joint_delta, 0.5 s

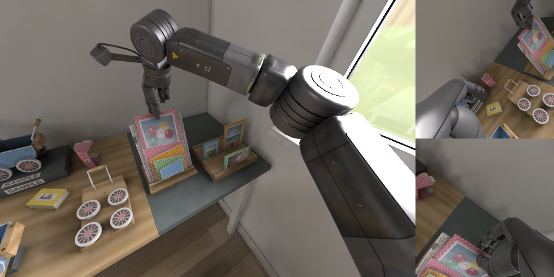R joints 120 5 -86 64 -94 81 -138, 595 62 1035, -11 -3 -99, 94 32 -11, 1, tips 15 38 124, 24 53 126, 7 54 125, -11 43 56, -22 41 51. L joints 26 112 32 122 113 -87 41, 339 323 1122, 0 0 -100, -100 0 0, 96, tips 15 12 123, 21 -106 124, 4 -106 125, -13 -107 122, -28 -104 102. Torso joints 177. Base. Head -11 29. Camera 170 -14 1269, 76 -16 -63, -18 -98 3

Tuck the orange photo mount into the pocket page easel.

R527479515447518525469521t500491500i500513500m500511501r500499507l501498507 B500500500
